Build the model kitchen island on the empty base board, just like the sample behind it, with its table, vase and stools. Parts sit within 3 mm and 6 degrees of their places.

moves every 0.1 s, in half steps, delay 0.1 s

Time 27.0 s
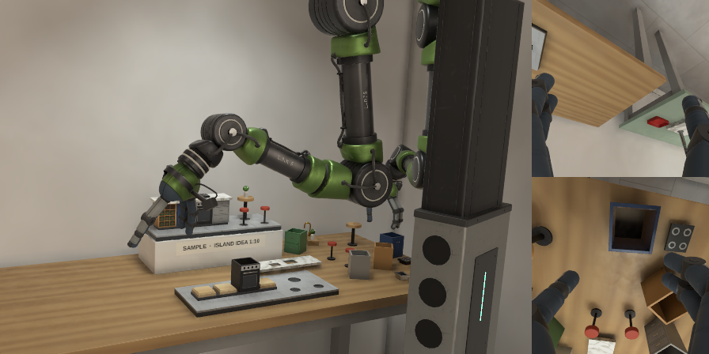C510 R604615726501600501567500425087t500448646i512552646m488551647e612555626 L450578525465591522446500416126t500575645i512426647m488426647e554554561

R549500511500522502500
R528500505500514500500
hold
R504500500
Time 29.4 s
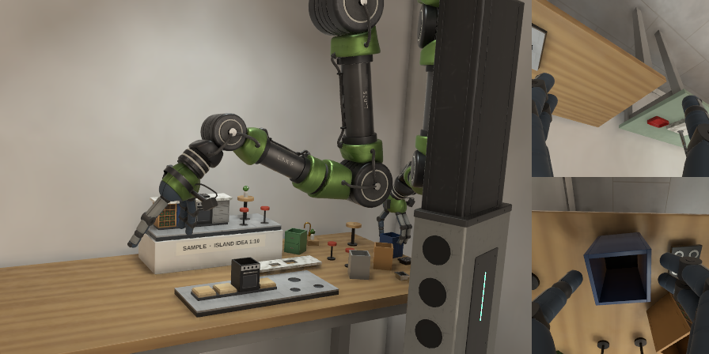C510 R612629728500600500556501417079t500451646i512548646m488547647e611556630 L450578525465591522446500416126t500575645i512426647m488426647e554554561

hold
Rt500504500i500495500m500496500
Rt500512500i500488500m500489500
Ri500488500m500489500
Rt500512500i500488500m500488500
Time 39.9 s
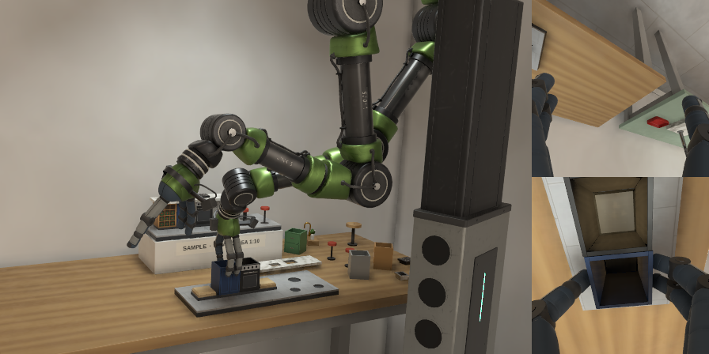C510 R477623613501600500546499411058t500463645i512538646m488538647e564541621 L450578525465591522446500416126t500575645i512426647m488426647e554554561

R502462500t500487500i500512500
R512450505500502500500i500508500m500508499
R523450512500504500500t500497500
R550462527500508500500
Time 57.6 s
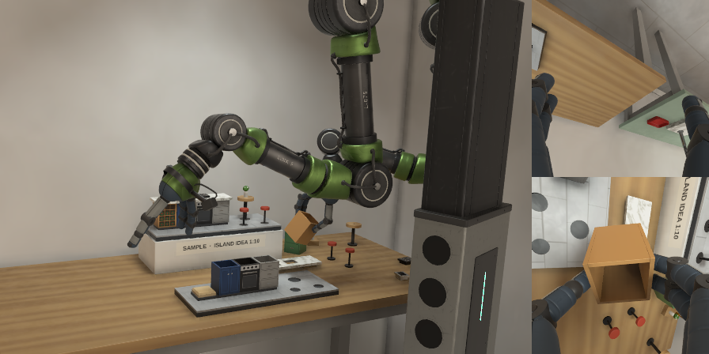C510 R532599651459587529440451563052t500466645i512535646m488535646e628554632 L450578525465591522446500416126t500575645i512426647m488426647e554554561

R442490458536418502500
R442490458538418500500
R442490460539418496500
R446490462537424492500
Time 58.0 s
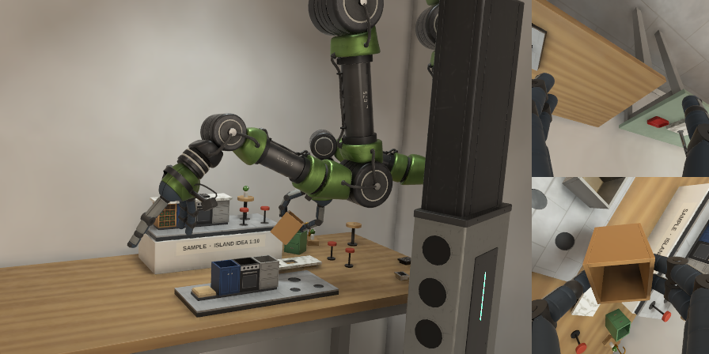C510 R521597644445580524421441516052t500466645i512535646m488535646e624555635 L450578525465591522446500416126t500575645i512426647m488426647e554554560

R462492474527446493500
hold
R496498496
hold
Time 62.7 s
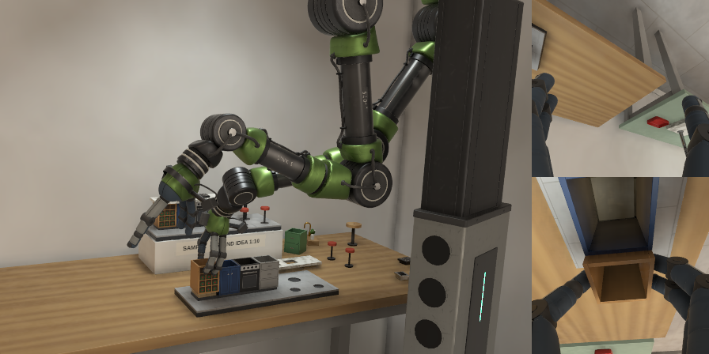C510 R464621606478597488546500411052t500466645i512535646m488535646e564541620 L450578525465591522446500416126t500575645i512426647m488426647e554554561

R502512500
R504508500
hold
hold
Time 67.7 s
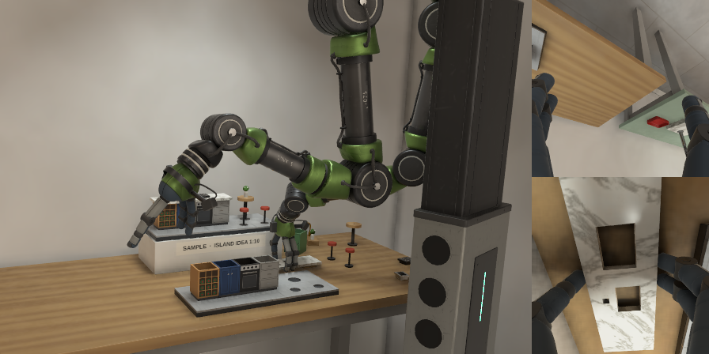C510 R516641680500600501547500412070t500456645i512543646m488544646e601555638 L450578525465591522446500416126t500575645i512426647m488426647e554554561

Rm500495500
Rt500505500i500496500m500497500
Rt500515498i500489499m500491499
Rt500523496i500483498m500485498
Rt500524496i500482498m500483498
Rt500524496i500480498m500481498
R500488498
R499472494
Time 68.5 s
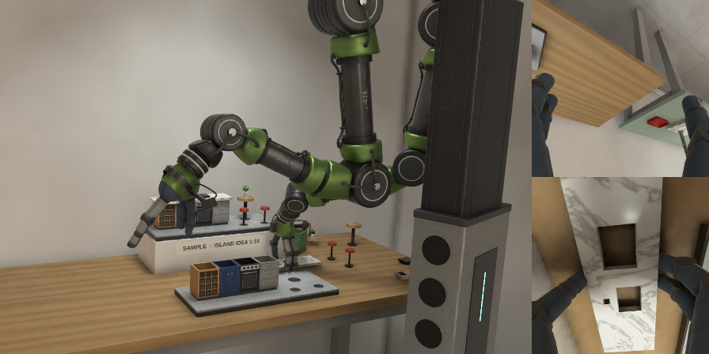C510 R516641680500600500547500412066t500459645i512542646m488542646e601555638 L450578525465591522446500416126t500575645i512426647m488426647e554554561

R491448485i500480497
R485428468
R472416443
R460414418
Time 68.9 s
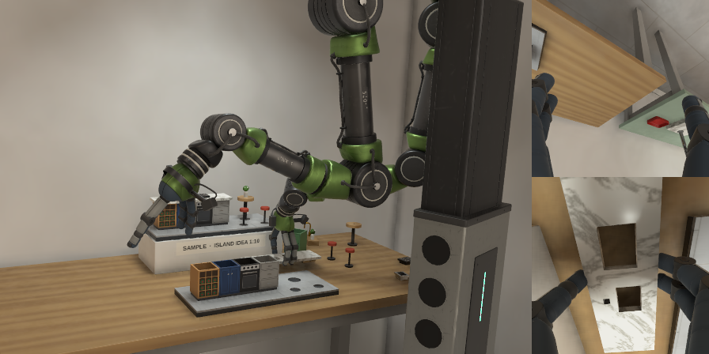C510 R515634678500600501547501412066t500459645i512542647m488542646e603555638 L450578525465591522446500416126t500575645i512426647m488426647e554554561

R448420396
R441428384498502500500
R438438375
R434442373
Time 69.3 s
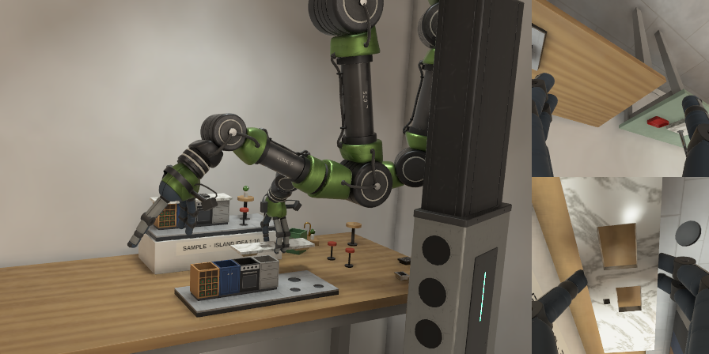C510 R507621662500600501547501412066t500459645i512542647m488542646e601555636 L450578525465591522446500416126t500575645i512426647m488426647e554554561

R435448371
R435452371
R438460373
R440468377
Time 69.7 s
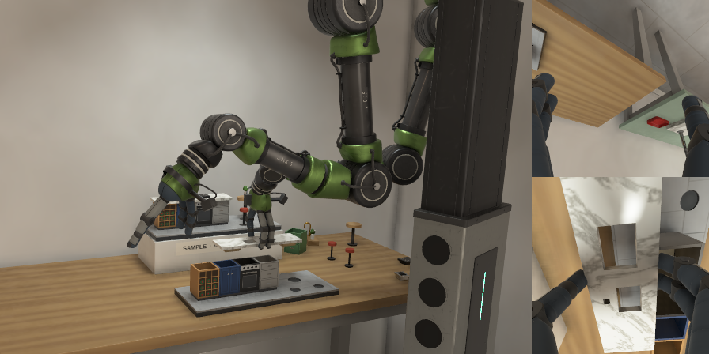C510 R496612641500600501546500411066t500459645i512542647m488542646e590553633 L450578525465591522446500416126t500575645i512426647m488426647e554554561

R447482390
R455498409
R468514434
R482526458
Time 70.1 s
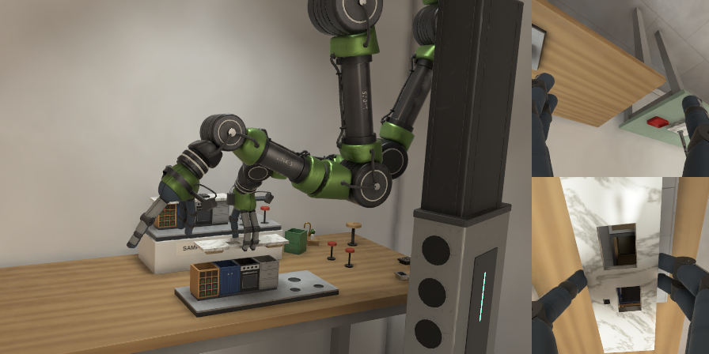C510 R486608621500600501546500411066t500459645i512542647m488542646e577549626 L450578525465591522446500416126t500575645i512426647m488426647e554554561

R492524479
hold
hold
hold
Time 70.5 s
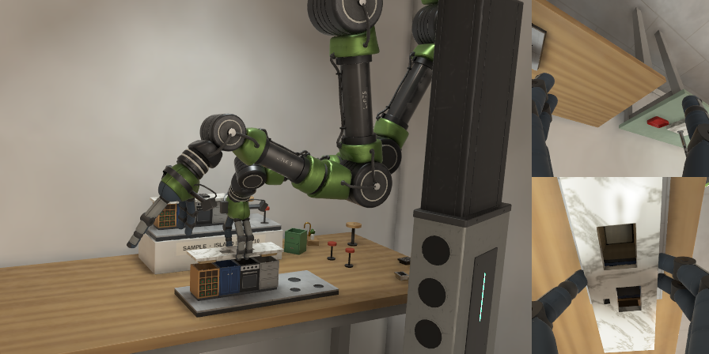C510 R483612616500600500546500411066t500459645i512542647m488542646e573547624 L450578525465591522446500416126t500575645i512426647m488426647e554554561

hold
R504504500
R504510502
R504514502
R504514502
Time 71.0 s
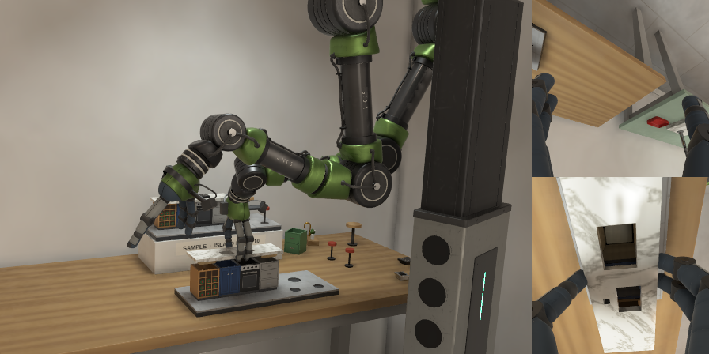C510 R483613616500600500546500411066t500459645i512542647m488542646e573547624 L450578525465591522446500416126t500575645i512426647m488426647e554554561

R504514500
R502512500
R502512500
R502512500
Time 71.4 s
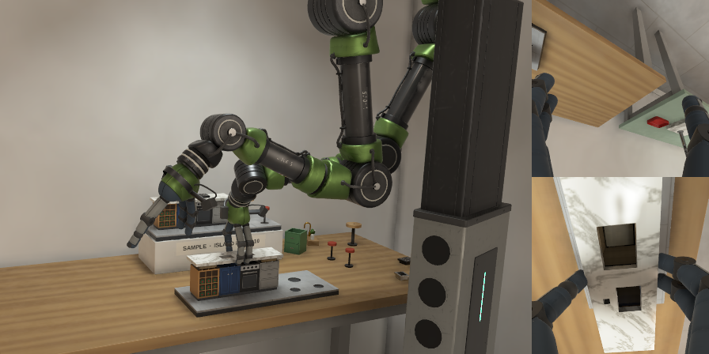C510 R483616616500600500546500411066t500459645i512542647m488542646e573547624 L450578525465591522446500416126t500575645i512426647m488426647e554554561

R504512500
R504512500
hold
hold
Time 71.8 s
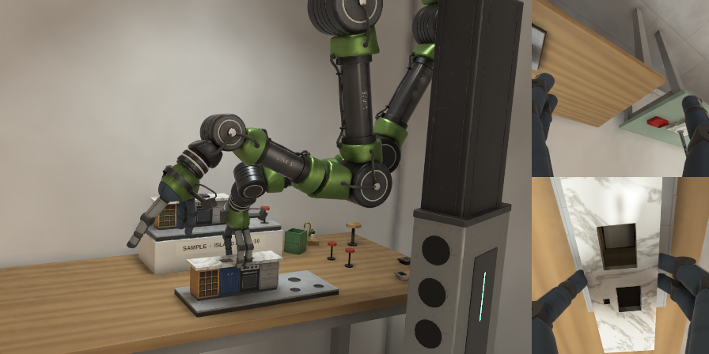C510 R483619616500600500546500411066t500459645i512542647m488542646e573546624 L450578525465591522446500416126t500575645i512426647m488426647e554554561

hold
R502502500500500498500t500517497i500485498m500485498
Rt500506500i500495500m500495500
Rt500499500i500501500m500501500
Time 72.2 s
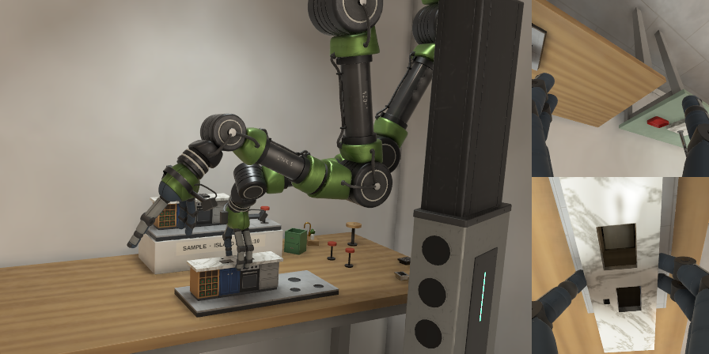C510 R483619616501600500547500411066t500459645i512542646m488542646e572546624 L450578525465591522446500416126t500575645i512426647m488426647e554554561

Rt500498500i500502500m500502500
Rt500497500i500503500m500503500
R504496500500500502500t500496500i500504500m500504500
R504480500t500491500i500507500m500507500
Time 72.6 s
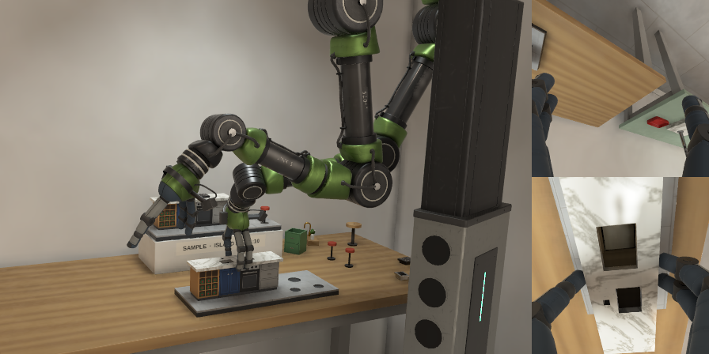C510 R483620616501600500547499411072t500456645i512545646m488545646e572546623 L450578525465591522446500416126t500575645i512426647m488426647e554554561

R506464503t500493500i500505500m500505500
R513452513500504500500
R525452531500506500500
R543462557500510500500
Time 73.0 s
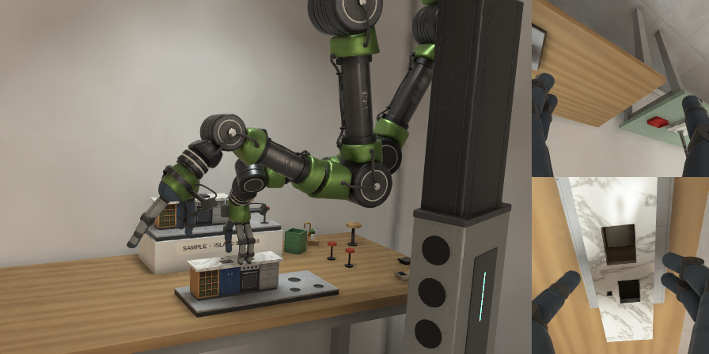C510 R484614617500600500546500411084t500449645i512550647m488550647e574547624 L450578525465591522446500416126t500575645i512426647m488426647e554554561

R560476582500512500500
R578490606500514500500
R588498620500516500500
R594502626502516500500
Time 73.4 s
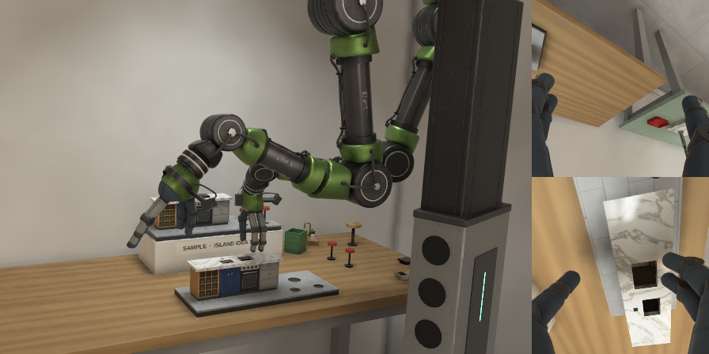C510 R494610631500600499539499408085t500449645i512550647m488550647e584551629 L450578525465591522446500416126t500575645i512426647m488426647e554554561

R594502626502516500500
R594502626502518500500
R594502626500518500500
R594504626500518498500
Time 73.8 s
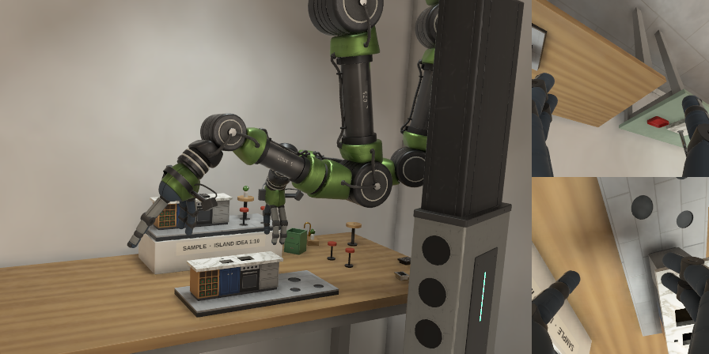C510 R509610653500600499530500405085t500449645i512550647m488550647e599555635 L450578525465591522446500416126t500575645i512426647m488426647e554554561

R594504626502516498500
R594504628502516500500
R594502628502518500500
R594502628502518500500
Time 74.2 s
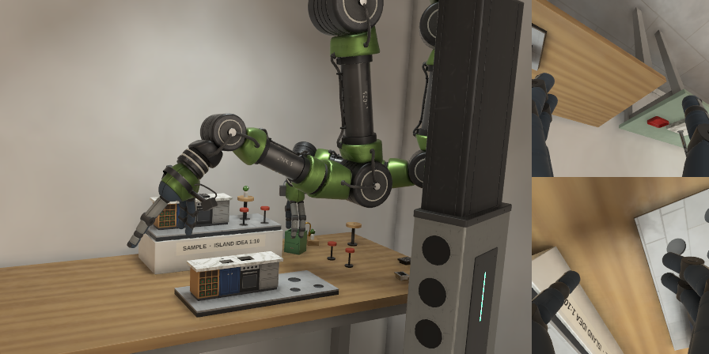C510 R525611675500600499520499402085t500449645i512550647m488550647e610556635 L450578525465591522446500416126t500575645i512426647m488426647e554554560

R594502626502518500500
R594504626502516500500
R594504626502518498500
R594504628502518498500
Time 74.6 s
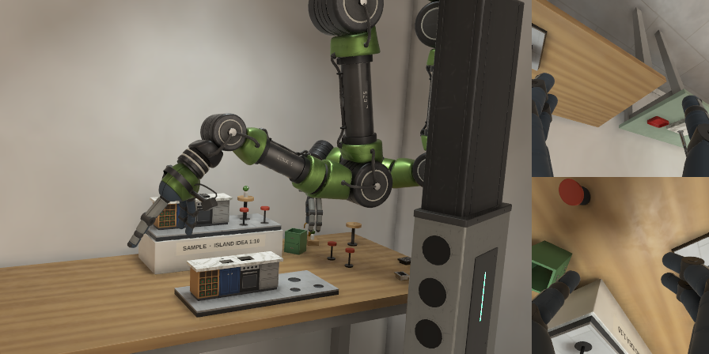C510 R541612697500600499510499400085t500449645i512550647m488550647e615556633 L450578525465591522446500416126t500575645i512426647m488426647e554554560

R592502628502518498500
R593504630502516500500
R592502628502516500500
R593502630502516500500
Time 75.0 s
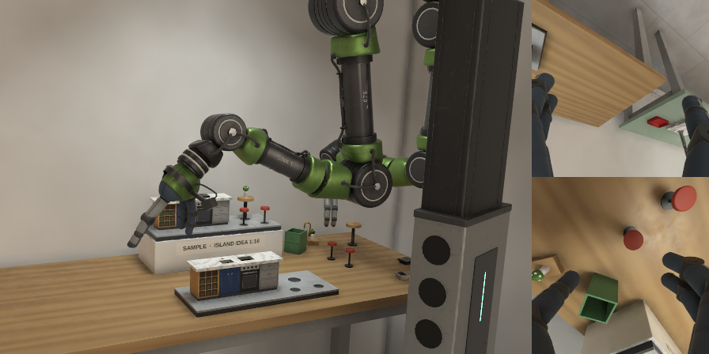C510 R556612719500600499500499400085t500449645i512550647m488550647e612556635 L450578525465591522446500416126t500575645i512426647m488426647e554554561

R592502628502518498500
R590502624502518498500
R583502615502516498500
R572500600502514498500
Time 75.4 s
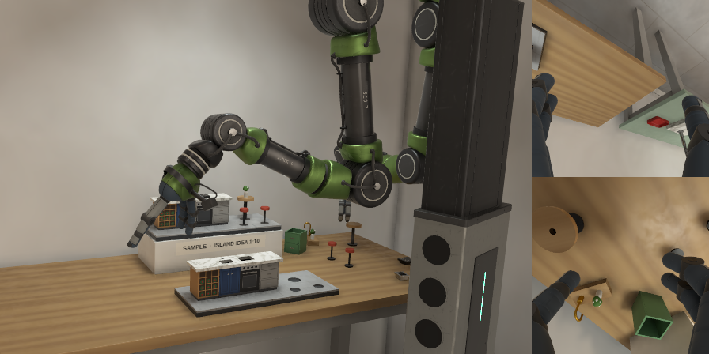C510 R572613740500600499489499401085t500449645i512550647m488550647e608555644 L450578525465591522446500416126t500575645i512426647m488426647e554554560

R560500584502510500500
R546500563502508500500
R534500544502506500500
R520498524
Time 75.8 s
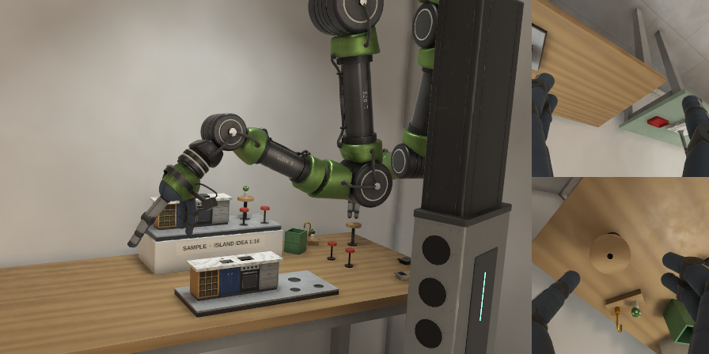C510 R582614754500600499483499401085t500449645i512550647m488550647e606553654 L450578525465591522446500416126t500575645i512426647m488426647e554554561

hold
hold
hold
hold
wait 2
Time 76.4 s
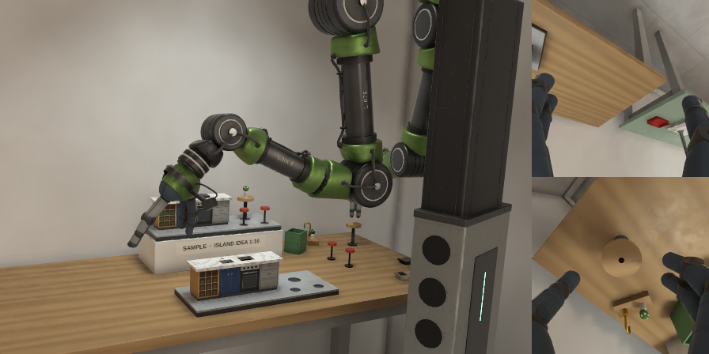C510 R583614756500600500482500402085t500449645i512550647m488550647e605553657 L450578525465591522446500416126t500575645i512426647m488426647e554554561

R498500498
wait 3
R502498498
hold
R502502498t500505500i500496500m500496500
R500518498t500506500i500495500m500495500
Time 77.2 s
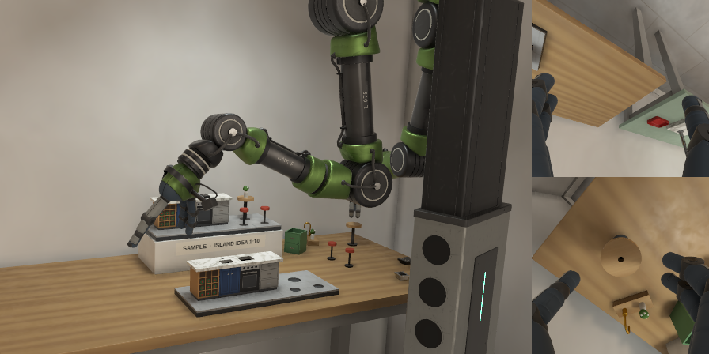C510 R583614756500600500482500402085t500449645i512550647m488550647e605553657 L450578525465591522446500416126t500575645i512426647m488426647e554554561

R500536500t500506500i500495500m500495500
R500548500t500506500i500495500m500495500
R500552500t500506500i500495500m500495500
R502546498t500506500i500495500m500495500
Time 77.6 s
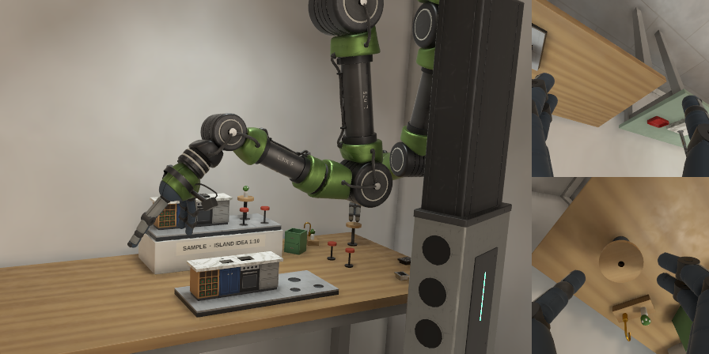C510 R583619756500600500482500402073t500455645i512545646m488545647e605553657 L450578525465591522446500416126t500575645i512426647m488426647e554554561

R502536498t500505500i500495500m500495500
R502522498502500500500t500505500i500495500m500495500
Rt500505500i500495500m500495500
R500502498t500505500i500495500m500495500
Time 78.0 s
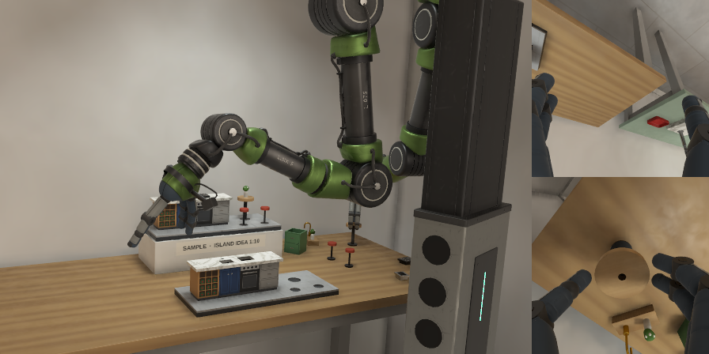C510 R583626757500600500482500402061t500462645i512540646m488540647e605552658 L450578525465591522446500416126t500575645i512426647m488426647e554554561

Rt500505500i500495500m500495500
Rt500505500i500495500m500495500
Rt500504500i500495500m500495500
Rt500501500i500495500m500495500
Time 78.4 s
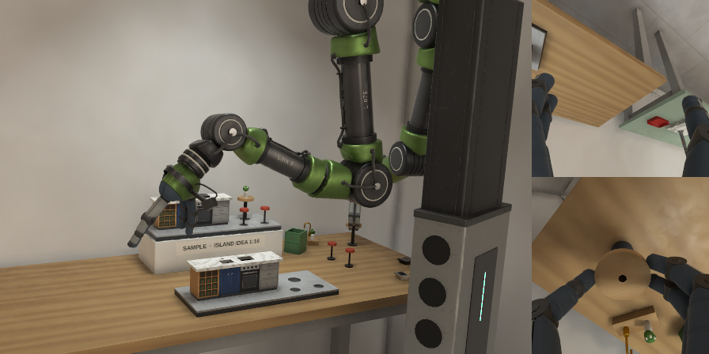C510 R583626757500600501482501402048t500468645i512533647m488533647e605552658 L450578525465591522446500416126t500575645i512426647m488426647e554554561

R500496498t500502500i500499500m500498500
R500480496t500507499i500496499m500495499
R497462490t500513497i500492498m500492498
R489442473t500514497i500491498m500491498
R477432451500502500500t500514497i500490498m500489498
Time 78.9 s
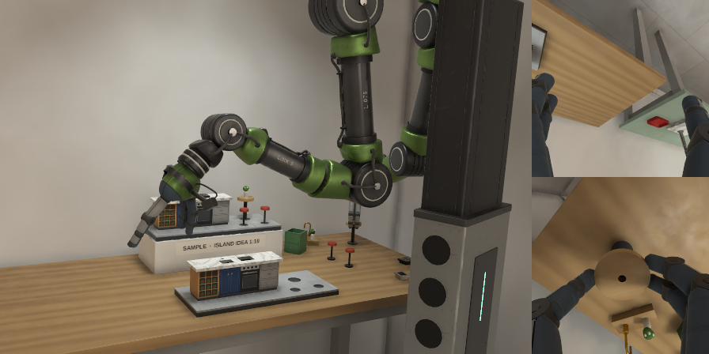C510 R583624756500600501482501402046t500469645i512532646m488532647e605553657 L450578525465591522446500416126t500575645i512426647m488426647e554554561

R462432422500504500500
R448442396
R438456377500504500500
R433466369500504500500
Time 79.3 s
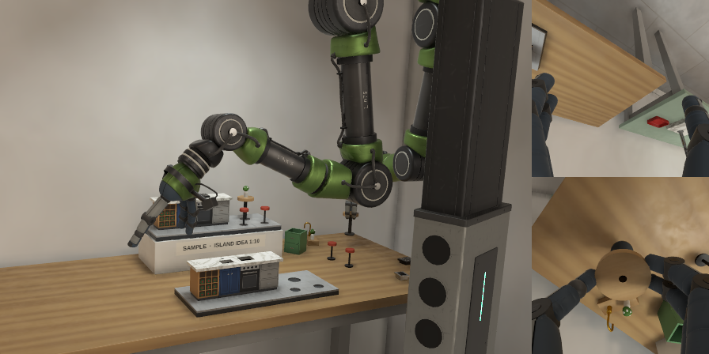C510 R577613745500600501481501402045t500470645i512532646m488533647e607555648 L450578525465591522446500416126t500575645i512426647m488426647e554554561

R431476364498504500500
R430482362498504500500
R430486362498504502500
R430486360498504502500
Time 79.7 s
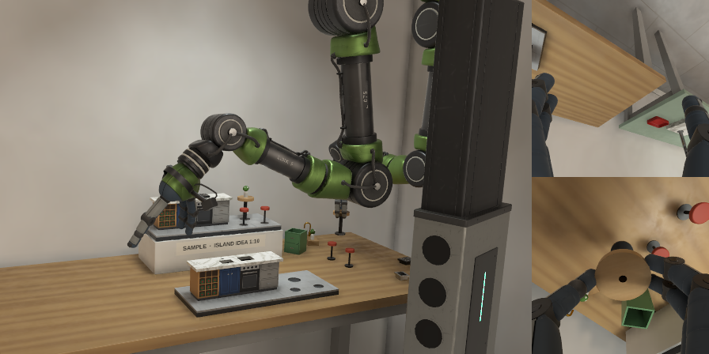C510 R565608723501600501478501402045t500470645i512532646m488533647e612556635 L450578525465591522446500416126t500575645i512426647m488426647e554554561

R430488362498504502500
R430488360498504500500
R430488362498504500500
R430488362498504500500
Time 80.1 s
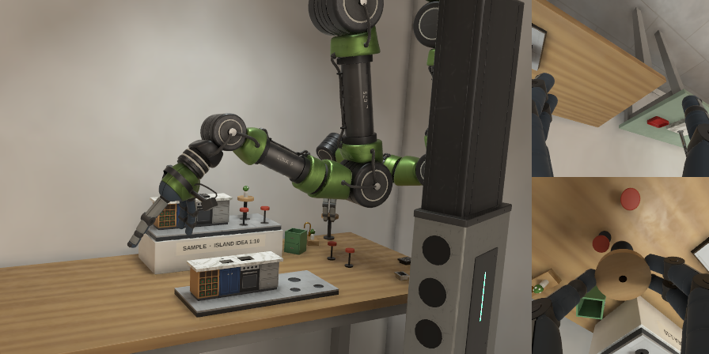C510 R553606699500600501476501403045t500470645i512532646m488533647e618555630 L450578525465591522446500416126t500575645i512426647m488426647e554554560

R430490362498504502500
R430494360498504502500
R430500362
R429508364498504500500
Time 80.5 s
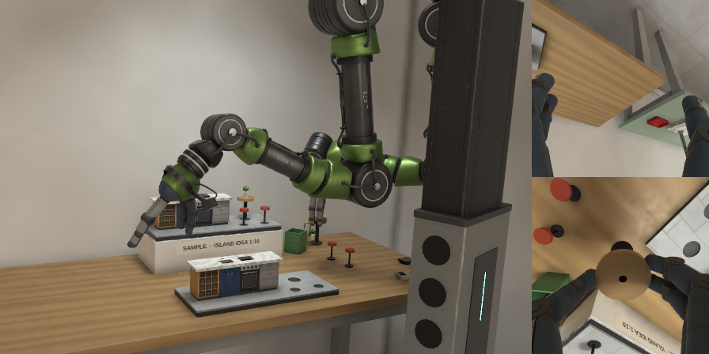C510 R541604676500600501474501404045t500470645i512532646m488533647e618555633 L450578525465591522446500416126t500575645i512426647m488426647e554554561

R434520373498504500500
R441532386498504500500
R453546409
R467554432498502500500
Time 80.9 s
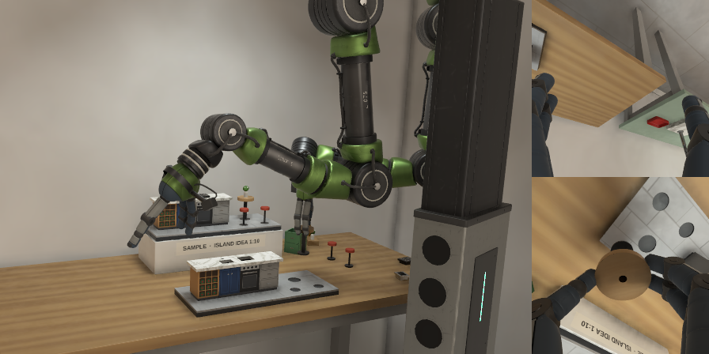C510 R530606654500600502472502404045t500470645i512532646m488533647e611556635 L450578525465591522446500416126t500575645i512426647m488426647e554554561

R480554458
R490544477498502502500
R497528490
hold
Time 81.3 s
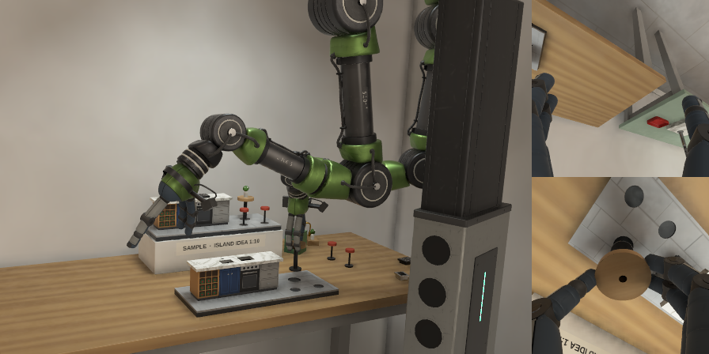C510 R525615645501600501470501404045t500470645i512532646m488533647e605555634 L450578525465591522446500416126t500575645i512426647m488426647e554554561

hold
hold
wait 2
R504500500
R506500503
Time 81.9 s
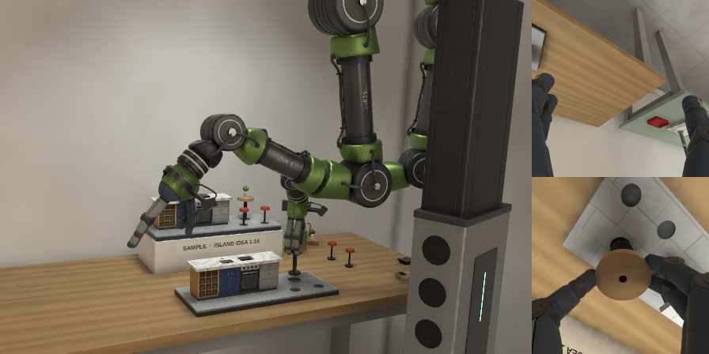C510 R524617645500600500470500405045t500470645i512532646m488533647e605555634 L450578525465591522446500416126t500575645i512426647m488426647e554554561

hold
R504498500
hold
hold
R502506500
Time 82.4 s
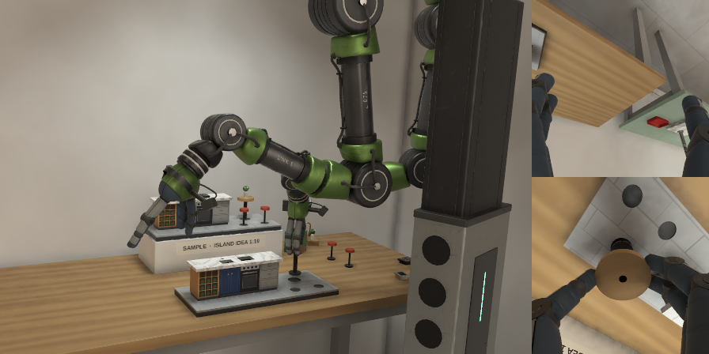C510 R525617645500600500470500405045t500470645i512532646m488533647e605555634 L450578525465591522446500416126t500575645i512426647m488426647e554554561

R502514500500500502500
R504520502
R504520502
R504518500
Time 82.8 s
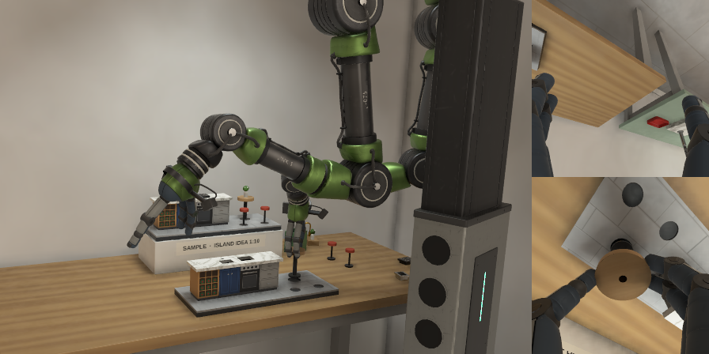C510 R525620645499600500470500405045t500470645i512532646m488533647e605555634 L450578525465591522446500416126t500575645i512426647m488426647e554554561

R502514500
R502512498
R502510498
R502508498
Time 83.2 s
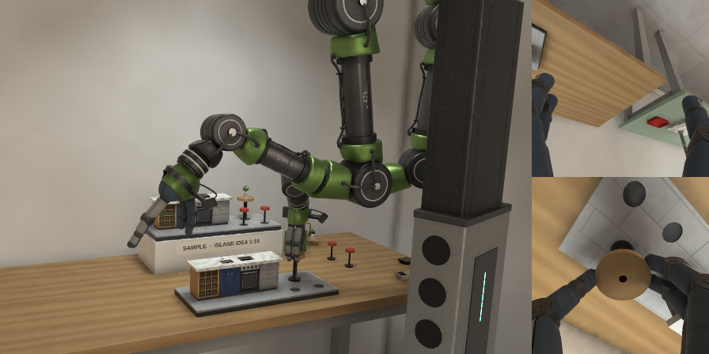C510 R525622645499600500470500405045t500470645i512532646m488533647e605555634 L450578525465591522446500416126t500575645i512426647m488426647e554554561

hold
R502500500
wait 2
Rt500506499i500495499m500494499
Rt500499500i500499500m500499500
Rt500499500i500502500m500502500
Rt500498500i500503500m500503500
Rt500497500i500504500m500504500
Rt500491500i500508500m500508500
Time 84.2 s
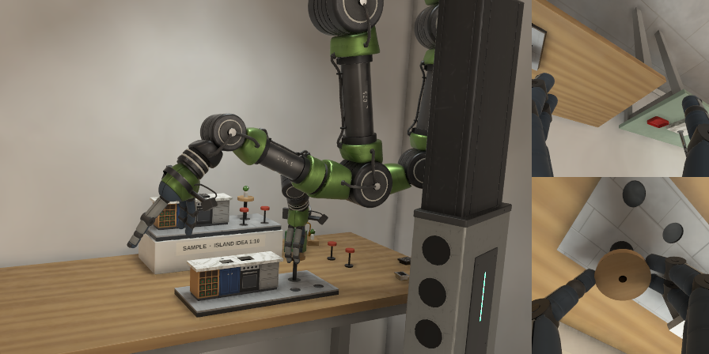C510 R525623645499600500470500405049t500468645i512534646m488534647e605555634 L450578525465591522446500416126t500575645i512426647m488426647e554554561

Rt500490500m500506500
R502496500t500493500i500505500
R502482500
R504466502
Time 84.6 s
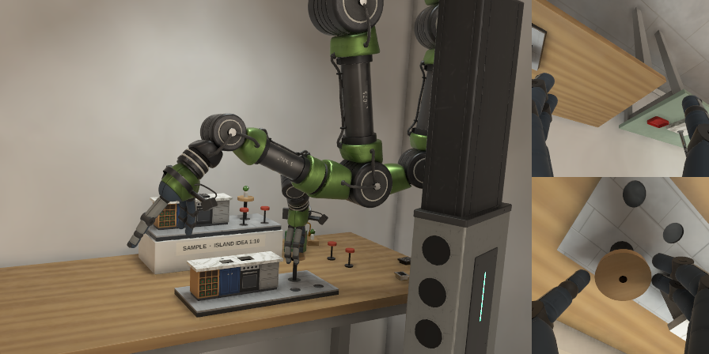C510 R525623645499600500470500405065t500459645i512541646m488541647e605555634 L450578525465591522446500416126t500575645i512426647m488426647e554554561

R509454511500498502500
R517454526500494500500
R531466553500490500500
R542480581500486500500
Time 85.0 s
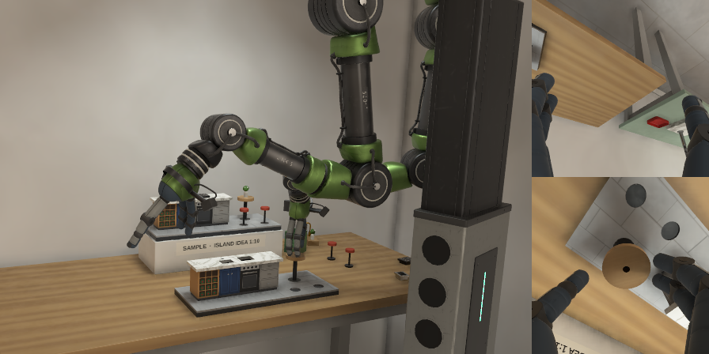C510 R526617647499600500471500404066t500458645i512541646m488541647e607556635 L450578525465591522446500416126t500575645i512426647m488426647e554554561

R556496606500482500500
R564504623502480500500
R569508632502478500500
R573510634502478500500
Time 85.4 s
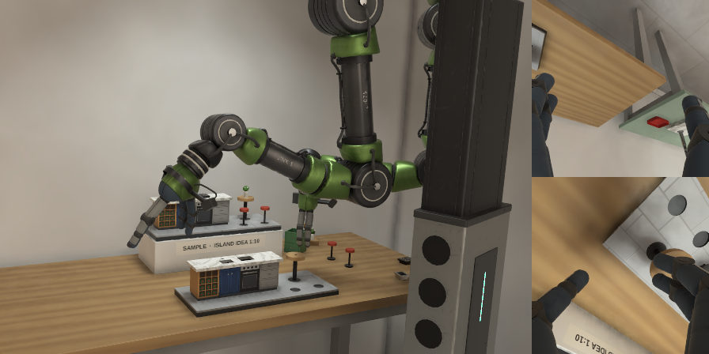C510 R534615663499600499481499402066t500458645i512541646m488541647e616556634 L450578525465591522446500416126t500575645i512426647m488426647e554554561

R573512634502478500500
R571512634502478500500
R567510629504478500500
R564510621504480500500
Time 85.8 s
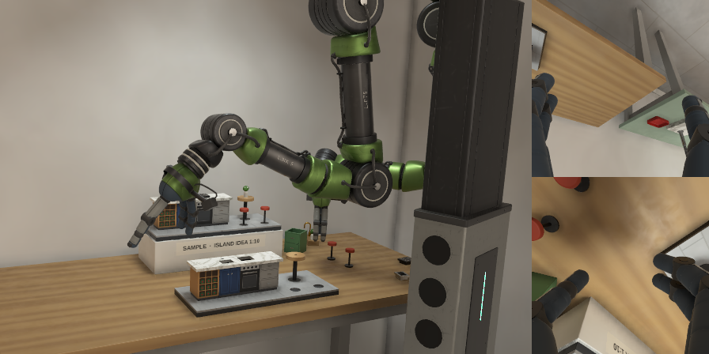C510 R546617685499600499493499400066t500458645i512541646m488541647e622555630 L450578525465591522446500416126t500575645i512426647m488426647e554554561

R556510604504482500500
R545508587502484500500
R534506566502488500500
R525502547502492500500
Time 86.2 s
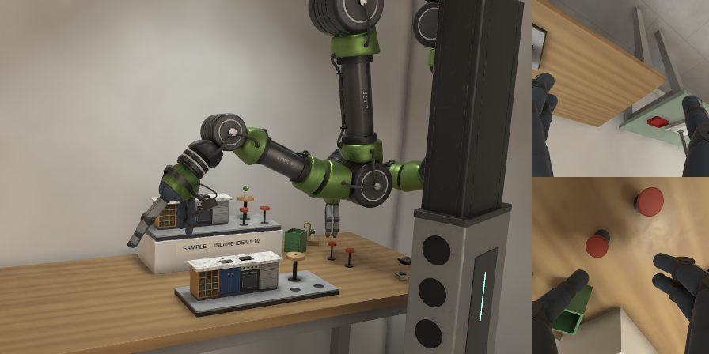C510 R555618704499600500505500400066t500458645i512541646m488541647e619555628 L450578525465591522446500416126t500575645i512426647m488426647e554554560

R515500528
hold
R504500502
hold
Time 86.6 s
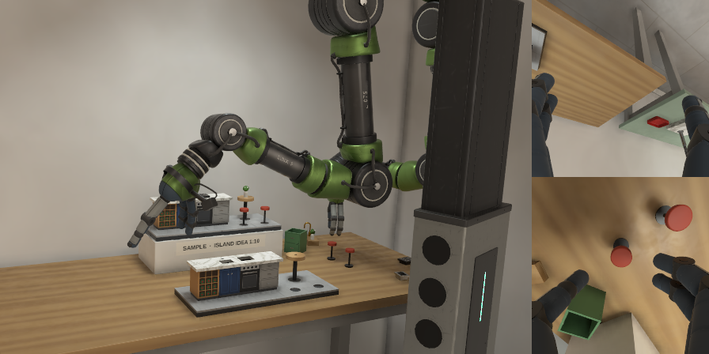C510 R558619711499600500508500400066t500458645i512541646m488541647e617555629 L450578525465591522446500416126t500575645i512426647m488426647e554554561

hold
hold
hold
R500500498
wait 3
R502518498500500498500t500504500i500496500m500496500
R502538500t500505500i500495500m500495500
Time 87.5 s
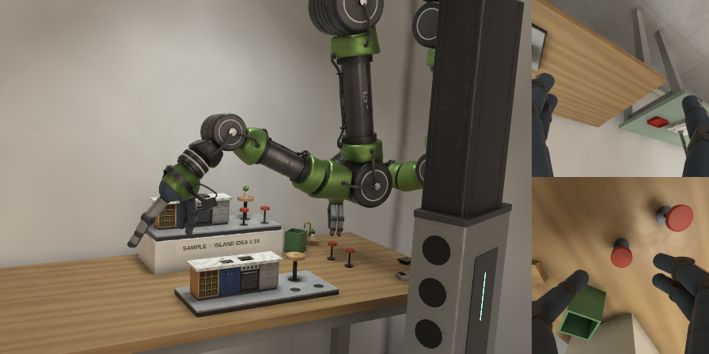C510 R558619710499600500508500400066t500458645i512541646m488541647e617555629 L450578525465591522446500416126t500575645i512426647m488426647e554554561

R502552500t500505500i500495500m500495500
R502552500t500505500i500495500m500495500
R502544500t500505500i500495500m500495500
R500536500t500505500i500495500m500495500
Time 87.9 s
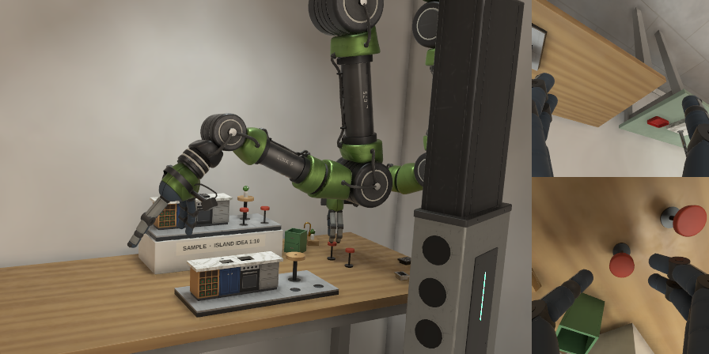C510 R558626711500600500508500400056t500463645i512536646m488536647e617555630 L450578525465591522446500416126t500575645i512426647m488426647e554554561

R500522498t500505500i500495500m500495500
Rt500505500i500495500m500495500
Rt500505500i500495500m500495500
Rt500505500i500495500m500495500
